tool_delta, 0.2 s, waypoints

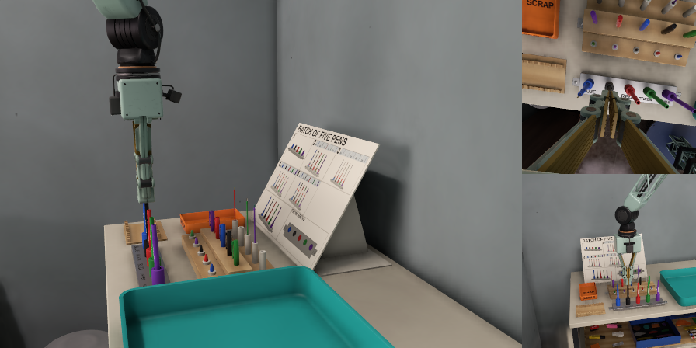R -251 264 1053, 0 100 0, 31 0 -95, 2. Camera 1223, 0 21 98, 100 1 0

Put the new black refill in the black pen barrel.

R500500501500500500515
